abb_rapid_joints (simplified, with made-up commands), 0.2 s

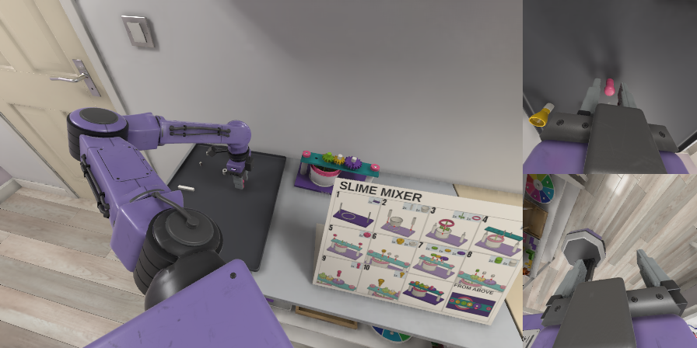R joints 170 -19 -34 129 44 -65 -31, 347 -376 240, 0 0 -100, 0 -100 0, 94. L joints 58 109 97 107 -65 -77 -30, 322 571 36, 0 0 -100, -76 -64 0, 35. Torso joints 690. Base. Head 58 46. Camera 93 69 646, 37 59 -72, 85 -53 0
T_ROB_R: MoveAbsJ [169.7,-19.1,-34.1,129.3,44.1,-65.2,-30.6], v10, fine, tool0;
T_ROB_R: g_MoveTo 94.0;
T_ROB_L: MoveAbsJ [58.5,108.6,97.3,106.6,-65.2,-77.2,-30.1], v10, fine, tool0;
T_ROB_L: g_MoveTo 34.5;
Set_torso [689.6];
Set_base [0.0,0.0,0.0];
Set_head [58.0,46.3];

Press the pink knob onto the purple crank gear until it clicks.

T_ROB_L: MoveAbsJ [58.4,108.6,97.3,106.7,-65.2,-77.1,-30.0], v10, fine, tool0;
T_ROB_L: g_MoveTo 0.0;
Set_base [0.0,0.1,0.0];
Set_head [57.9,46.3];
